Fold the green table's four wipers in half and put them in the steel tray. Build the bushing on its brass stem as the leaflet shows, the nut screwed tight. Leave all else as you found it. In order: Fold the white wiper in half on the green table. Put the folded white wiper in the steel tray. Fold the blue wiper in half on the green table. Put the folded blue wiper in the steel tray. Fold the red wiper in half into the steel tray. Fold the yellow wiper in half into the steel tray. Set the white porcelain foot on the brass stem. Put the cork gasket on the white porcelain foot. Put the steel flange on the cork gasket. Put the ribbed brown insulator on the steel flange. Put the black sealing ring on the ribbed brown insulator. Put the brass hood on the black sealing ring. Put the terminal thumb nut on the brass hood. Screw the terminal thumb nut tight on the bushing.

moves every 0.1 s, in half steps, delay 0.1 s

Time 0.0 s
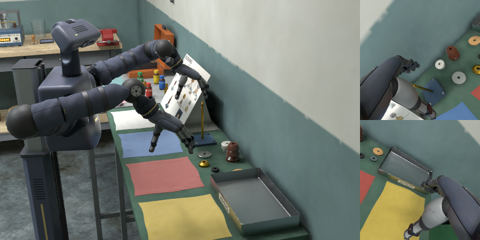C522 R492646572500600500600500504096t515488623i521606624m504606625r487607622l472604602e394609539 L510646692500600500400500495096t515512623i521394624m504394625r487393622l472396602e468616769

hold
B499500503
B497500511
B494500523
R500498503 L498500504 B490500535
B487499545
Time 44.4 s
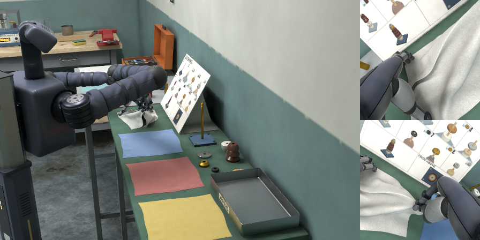C522 R452681756500599511597497523000t511551616i520538621m504562624r488547622l472549610e475622681 L441704795502600495403501476096t515534608i521372609m504372610r487372607l470379588e337655787

L511510505m499499501
L512512503
L513512505m498496500
L513512505m498495499
L515510507m498494499
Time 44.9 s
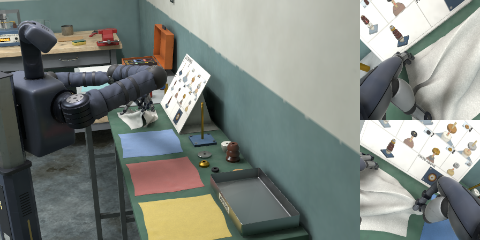C522 R452681756500599511597497523000t511551616i520538621m504562624r488547622l472549610e475622681 L444704796502600495403501476096t515534608i521372609m505375612r487372607l470379588e340655787

L515510507
L512510506497500507500m499495499
L512510506
L513510505m499497499
L513508505
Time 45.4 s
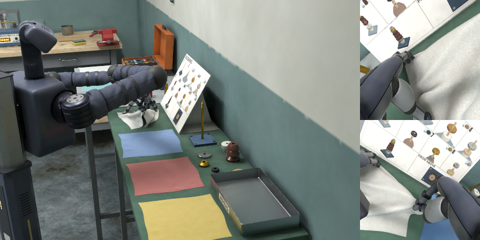C522 R452681756500599511597497523000t511551616i520538621m504562624r488547622l472549610e475622681 L447704797501600495403500476096t515534608i521372609m504371610r487372607l470379588e343655786

L511508505
L508508504
hold
hold
Lm499499500
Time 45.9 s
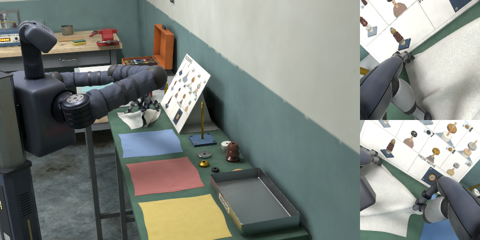C522 R452681756500599511597497523000t511551616i520538621m504562624r488547622l472549610e475622681 L449704798501600495403500476096t515534608i521372609m504371610r487372607l470378588e346655785

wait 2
L501508502500500503500m500499500
L500506500499500498500
L500504500499500496500
L500502500501502494500
L497502500503502493500m500501500
L497504500502500496500
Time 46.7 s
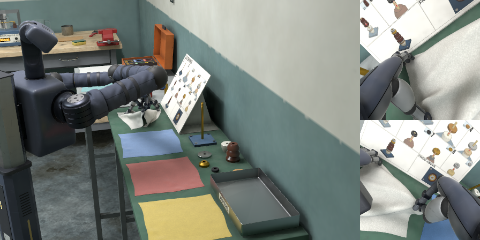C522 R453681756500599511597497523000t511551616i520538621m504562624r488547622l472549610e475622681 L449704798504600495403503477096t515535608i521372609m504370610r487372607l470378588e344656786

Lt500498501
hold
L498508501t500498501
hold
hold
Lt500498502
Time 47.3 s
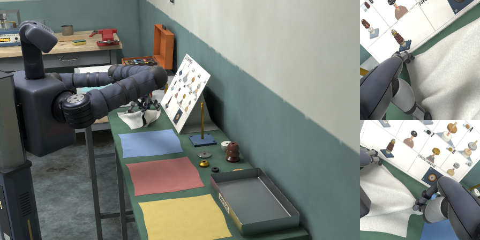C522 R453681756500599511597497523000t511551616i520538621m504562624r488547622l472549610e475622681 L449704798505600496403504477096t515535607i521372609m504371610r487372607l470378587e344656786

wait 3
L496508501
L493508500t500497502
L489508498
L488510497
L486512498499500496500
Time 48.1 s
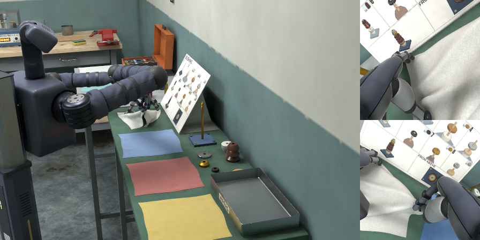C522 R453681756500599511597497523000t511551616i520538621m504562624r488547622l472549610e475622681 L448704797505600496403504477096t514532609i521372609m504371610r487372607l470378587e343656786

L483512497t501501500
L483514497
L483514497502498496500t502503499
L482514496t502503498
L482514496t502504498
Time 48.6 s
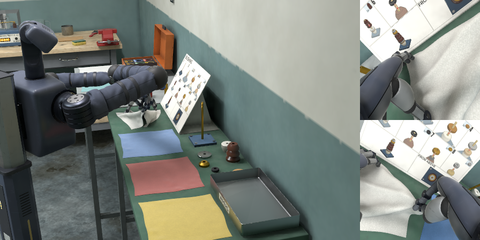C522 R453681756500599511597497523000t511551616i520538621m504562624r488547622l472549610e475622681 L446703797506600496403505477096t514532610i521372609m504371610r487372607l470378587e340656787

L482514496501500494500t502503498
L483512497
L485512496t501502499
L486510498
L489510498
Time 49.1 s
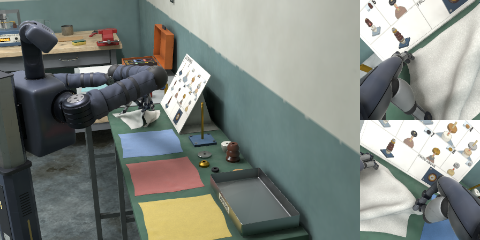C522 R453681756500599511597497523000t511551616i520538621m504562624r488547622l472549610e475622681 L443704796507600496403506477096t516535608i521372609m504371610r487372607l470378587e336657787

hold
L493510500
Lt500500499
hold
hold
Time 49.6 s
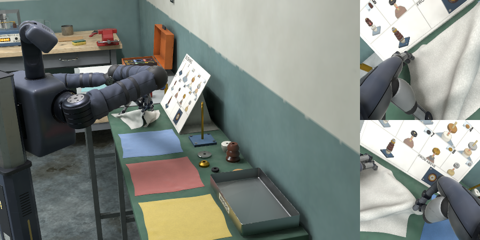C522 R453681756500599511597497523000t511551616i520538621m504562624r488547622l472549610e475622681 L442704795507600496403506477096t516535608i521372609m504371610r487372607l470378587e335657787

L496502501
L496494501t500500501
L497484502500500497500
L498472501499500498500t499499501
L499464498
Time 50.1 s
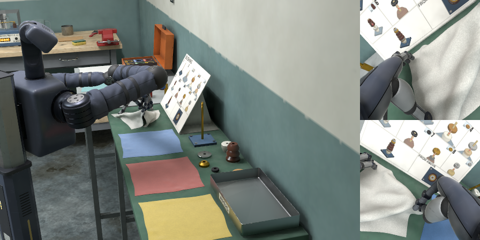C522 R452681756500599511597497523000t511551616i520538621m504562624r488547622l472549610e475622681 L441702796508600496403507477096t516535608i521372609m504371610r487372607l470378587e334657787

L499462498498500501500
L498466501
L498470501498500501500
L498476501
L498482501
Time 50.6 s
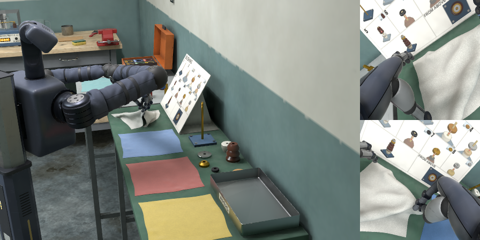C522 R453681756500599511597497523000t511551616i520538621m504562624r488547622l472549610e475622681 L441693795507600495403506476096t515534608i521372609m504371610r487372607l470378587e334653788

hold
hold
hold
L500502497t500493506i500510508m500508507r500509507l502508508
L501502494500500503500t500488509i500513510m500512510r500512509l502511511
L501506494i500514509m500512509r500512509l501511510
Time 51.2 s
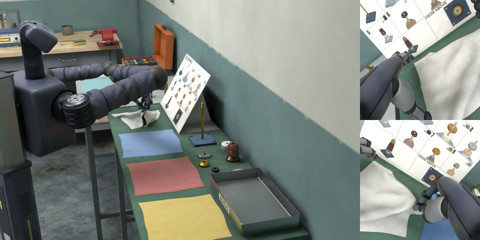C522 R453681756500599511597497523000t511551616i520538621m504562624r488547622l472549610e475622681 L441691796507600495403506476096t515533609i521374611m504373611r488373608l471379589e334652788

L501506494500500503500t500492505i500514509m500513508r500512508l500511508
L500508493500500503500i500512507m500513507r500512507l500510507
L501508494500500503500t500497501i500512505m500512505r500512505l500509506
L501506494t500497502i500514503m500512503r500512502l501508505
L501504494t500494504m500511501r500512500l501507504
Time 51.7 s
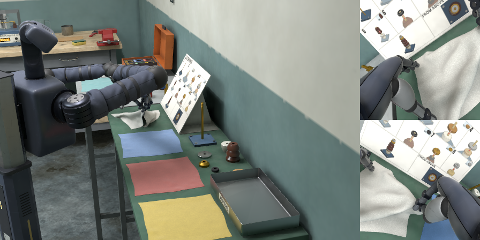C522 R453681756500599511597497523000t511551616i520538621m504562624r488547622l472549610e475622681 L441693794504600494403503476096t515520619i521395624m504393625r488393621l472397603e336652788

L500502497t500492504i500512500m500512500r500511500l501509504
Lt500488504i500510500m500511500r500512500l500509504
Lt500487503i500510500m500511500r500512500l500511502
Lt500487502i500509500m500512500r500511500l500505501
Lt500486501i500503500m500505500r500505500l500505500
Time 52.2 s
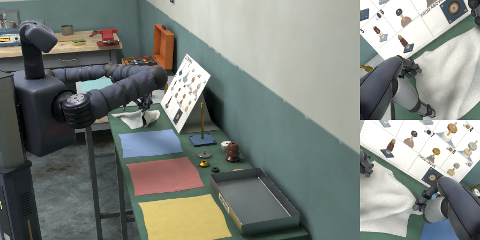C522 R453681756500599511597497523000t511551616i520538621m504562624r488547622l472549610e475622681 L441694793504600494403503476080t515507624i521413626m504411626r488412622l473411609e336653788

Lt500489500i500504500m500505500r500503500l500503500
Lt500491500l500503500
Lt500492500
Lt501492500i500506499m500504499r500501500
Lt500499500i500500499m500500499
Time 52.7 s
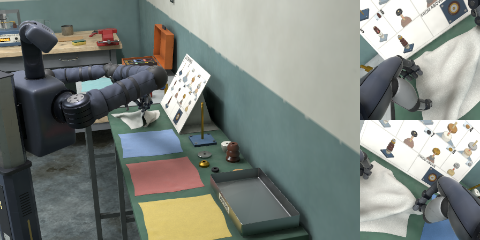C522 R453681756500599511597497523000t511551616i520538621m504562624r488547622l472549610e475622681 L441694793504600494403503476057t515491625i521419626m504419626r488418622l473417609e336653788

Lt500494499i500503499m500502499
Lt500500499i500497500m500498500
hold
Lt500502500
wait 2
L500502500
L500506500
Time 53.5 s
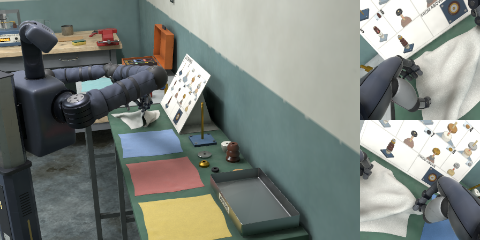C522 R453681756500599511597497523000t511551616i520538621m504562624r488547622l472549610e475622681 L441694793504600494403503476052t515487624i521420625m504419625r488419622l473417609e336653788

L499510498
L499512498
L500514500498500501500
L500516500
L500516500
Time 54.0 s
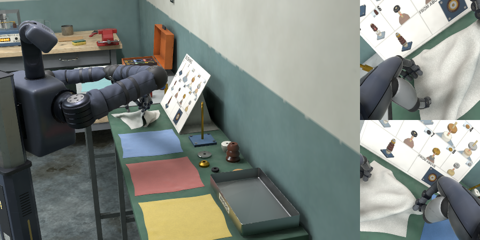C522 R453681756500599511597497523000t511551616i520538621m504562624r488547622l472549610e475622681 L441697793504600493403502476052t515487624i521420625m504419625r488419622l473417609e336654788

L500514500
L500510500
L499506498
hold
hold
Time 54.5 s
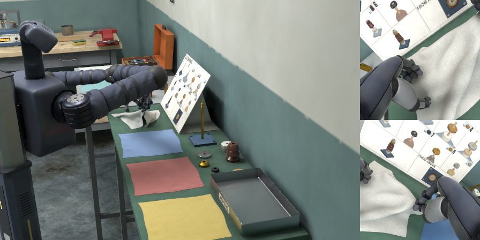C522 R453681756500599511597497523000t511551616i520538621m504562624r488547622l472549610e475622681 L441700793504600493403502476052t515487624i521420625m504419625r488419622l473417609e336655788

L500500500
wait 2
L500500500
L500504500
L500508500
L500510500
L499512498
hold
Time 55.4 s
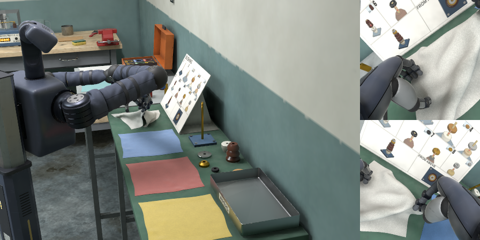C522 R452681756500599511597497523000t511551616i520538621m504562624r488547622l472549610e475622681 L441700793504600493403502476053t515487624i521420625m504419625r488419622l473417609e336656787

L500512500
Lm500500501
Lm500500501
hold
hold
Lt501499501
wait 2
Lt501499500
L499512498
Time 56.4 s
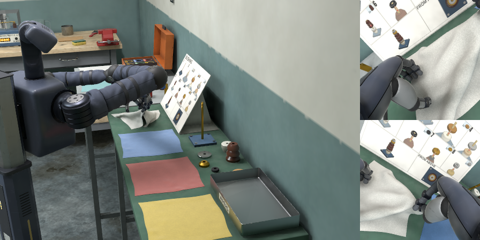C522 R452681756500599511597497523000t511551616i520538621m504562624r488547622l472549610e475622681 L441700793504600493403502476052t515487625i521420625m504420625r488419622l473417609e336656787

Lm501499501
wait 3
L499512498500502503500t501498500m500499500
hold
L500512500500500503500
L500510500
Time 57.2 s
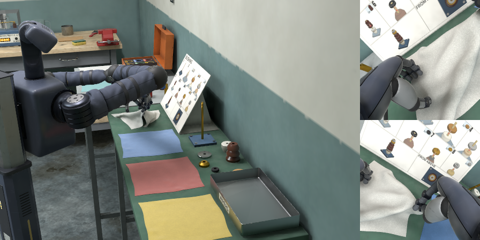C522 R452681756500599511597497523000t511551616i520538621m504562624r488547622l472549610e475622681 L441700793503600494403502477052t515487625i521420625m504419625r488419622l473417609e336656787

hold
hold
Lm500499501
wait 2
Lt500491500i500508501m500508501r500508500l500508500
Lt500488500i500512500m500512500r500512500l500512500
Lt500488500i500512500m500512500r500512500l500511500
Lt500493499i500504499m500504499r500506500l500505500
Lt502476493i500512497m500509497r500504500l500504500
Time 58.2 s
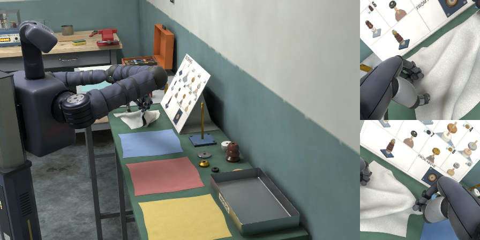C522 R453681756500599511597497523000t511551616i520538621m504562624r488547622l472549610e475622681 L442700793504600494403502477037t515479625i521430625m504425626r488429622l473428609e337656787

Lt504460484i499520494m500513496r500503500l500504500
L497510500t505459482i499522493m500514496l500503500
L497508500t503476488i499515495m500512497r500504500l500504500
L497508500t502490496i500512496m500507499r500506500l500505500
L498510501t501498500i500510497m500504500r500506500l500506500
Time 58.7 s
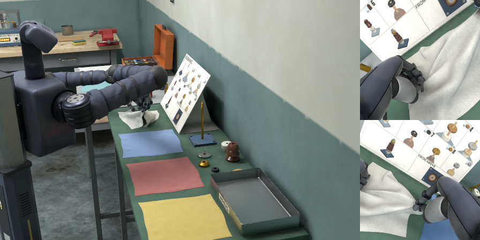C522 R453681756500599511597497523000t511551616i520538621m504562624r488547622l472549610e475622681 L442701793503600494403502477000t517449616i520441623m504437622r488434622l472433609e336656787

Lt500504503i500507499m500503501r500505500l500505500
L497510500t499508505i500502501m500500502r500505500l500505500
Lt499509505i500501501r500505500
Lt500509504r500505500l500503500
Lt500508503i501500500l500502500
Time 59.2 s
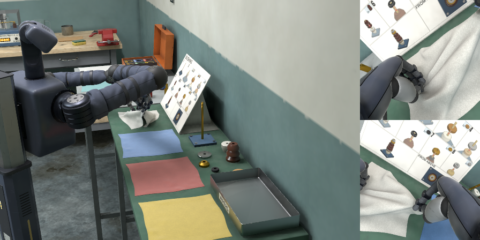C522 R453681756500599511597497523000t511551616i520538621m504562624r488547622l472549610e475622681 L442701793503600494403502477000t515454620i520444624m504441623r488442622l472441609e337656787

Lt500505502i500499500
Lt500504502i500498501m500499502
Lt500504502
Lr500502500l500501500
Lt499506501i500496501m500496502r500499500l500498501
Lt499518502i501485502m500485502r499485502l498486502
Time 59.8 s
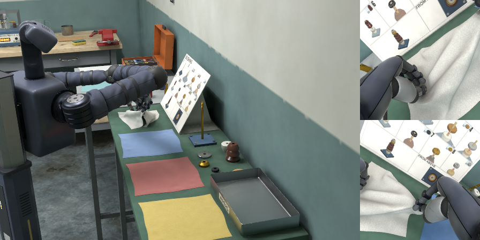C522 R452681756500599511597497523000t511551616i520538621m504562624r488547622l472549610e475622681 L442701793503600494403502477003t516461623i521443625m504441624r488445622l472443609e337656787

Lt499532502i500473502m500475502r499472501l499473501
Lt500536501i500467501m500470502r500469500l501472499
Lt500535500i500468499m500474501r501474498l501480497
Lt500531498i500478497m500478499r501485498l502488497
Lt500529497i500494499m500482499r500494499l501493498
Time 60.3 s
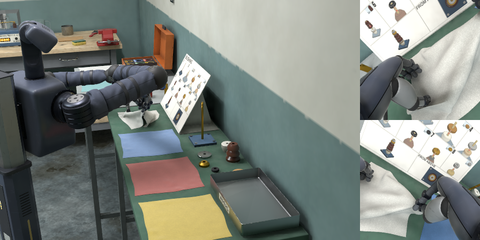C522 R453681756500599511597497523000t511551616i520538621m504562624r488547622l472549610e475622681 L442700793503600494403502477061t515486625i521408626m504413626r488410622l472412610e337656787

Lt501527496i500502500m500487498
Lt501523496i500505501m500494499
Lt500501500i500504501m500500501r500503500l500501500
Lt500478501i500510501m500508501l500502501
Rt504488509i501508504m500500503 L500500500500500500500t501458497i500518500m500514501
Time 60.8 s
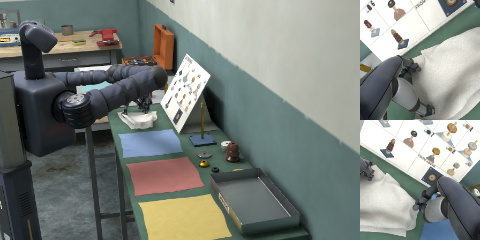C522 R453681756500599511597497523000t511552616i520538621m504559623r488547622l472549610e475622681 L442701793503600494403501477085t516504624i521408626m504399624r488408622l473407608e337656787

Ri501512505r500504500l500503500 Lt502450492i500521499m500517500
Rt505491507m500498502l501504500 Lt503459489i500519497m500515499r500504500l500504501
Rt505495503m500495500 Lt503471487i500522494m500521497r500512500l500512501
Rm500494499l500502500 Lt502483492i500519494m500522497r500519500l500519501
Rm500493499 Lt500494498i500512497m500517498r500517500l500516500
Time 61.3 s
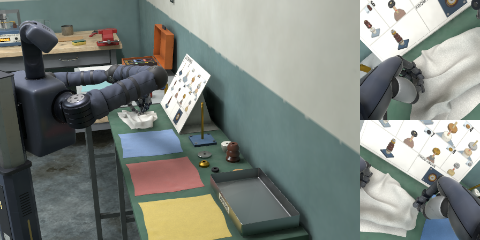C522 R453681756500599511597497523000t510547622i521546624m504558626r488551622l473553609e475622681 L442701793503600494403501477002t518448614i521437622m504424623r488417622l473416610e337656787

Rt504495502i501505501m500493499 L498496501t499502503i499508499m500507500r500513500l500512500
Rt504498501i501503501m500497499 L500492500t498507505i499505500m500501502r500509500l500508500
Rt504499500i501503501m500498498 L500486500t498512507i500501500m500499502r500507500l500506500
Rt504499500 L498482501t498512506i500499501m500499502r500505500l500505500
Ri501503501 L496480501t499510504r500504500
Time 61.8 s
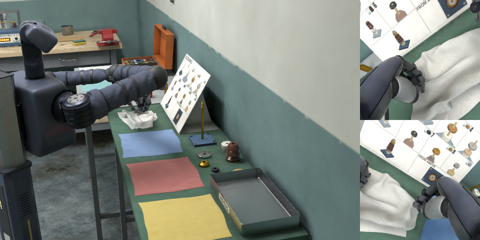C522 R453681756500599511597497523000t510547622i521546624m504557626r488551622l472553609e475622681 L442699793503600494403501477003t516455620i521440623m504434624r488436622l472434610e337655787

L497480500t499521504i500488502m500493501r500490500l500491500
Rt503498501 L497480500t499527503i500481501m500485501r500485500l501484500
Ri501503502 Lt500531502i500474501m500478501r500478500l498475499
L500496500t500524500i500479500m500480500r500483501l500480498
Lr500484500
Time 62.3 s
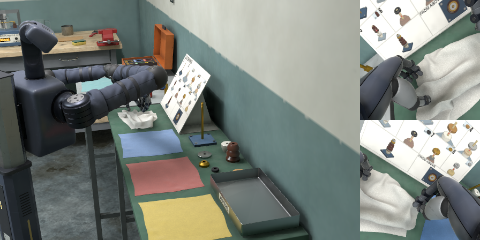C522 R453681756500599511597497523000t511547622i522546624m504557626r488551622l472553609e475622681 L441694793503600494403501477057t515488625i521416626m504417626r488420622l471415610e336653788

Rt502498500i501503501 L500500500
Lt500504500i500496500m500497500
Rt502498500 Lt500507500i500492500m500495500r500495500l500498499
Lt500511499i500488499m500490500r500492500l500495498
Lt500511499i500490499m500488500r500490500l500491496
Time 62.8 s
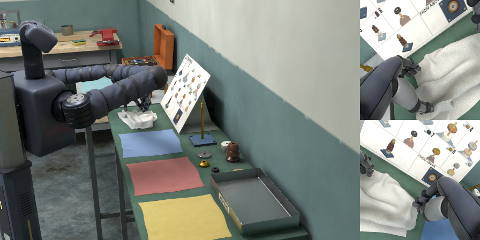C522 R453681756500599511597497523000t511546621i522546624m504556626r488551622l472553609e475622681 L441694793503600494403501477083t515502625i521403626m504405625r487406622l472407608e336653788

Lt500508499i500494499m500490500r500491499l500490495
Ri501504501 Lr500493499
hold
hold
R508500497t502498501i503505502 L498496501
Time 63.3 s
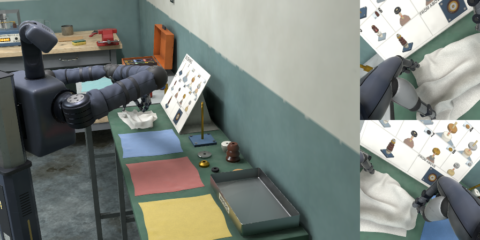C522 R453681756500599511597497523000t510546621i522545624m504556626r488551622l472553609e475622681 L441695793503600494403501477096t515512623i521394624m504394625r487394621l472397603e336653788

R517498496t502492502i502510503m500503500r499506500l499505500 L500492503
R527498496498500501500t502483502i503519504m500510500r499515501l500510500 L500486503
R534498496t501479501i501523502m500514500r500519501l500517500 L500484503
R540498494498500501500i500517500r501513499 L499482506
R543498491t501491500i499511498r501507499 L499480508
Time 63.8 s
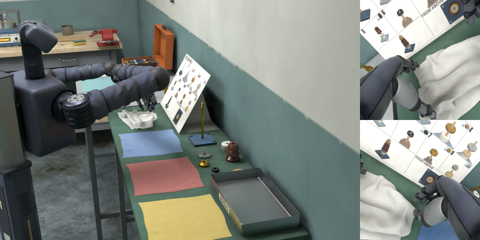C522 R459681755500600510597498523022t512528623i524564628m504566625r487566623l472566610e477623678 L441692794503600494403501477096t515512623i521394624m504394625r487394621l472396603e336652788

R545498490498500501500t501497501i498505499l501504500 L497478507
R546498492497500500500i498502499 L497478507
R546498492t501500501 L497480507
R544498493498500501500e511496477 L497480507
R543498491e509494479 L499480506
